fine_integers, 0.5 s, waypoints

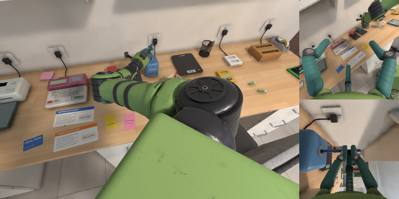R 461 -662 933, 8 -100 1, 50 5 86, 12. L 438 98 1129, 31 -92 -25, -93 -35 14, 102. Camera 89 -61 1416, 31 -49 -81, -85 -53 0
46127,-66166,93312,15033,4703,-3528,1187,43812,9842,112939,17063,-10491,11970,10200

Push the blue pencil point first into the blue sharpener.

46126,-66166,92112,15101,4613,-3555,0,43822,9840,112927,17067,-10492,11969,10198
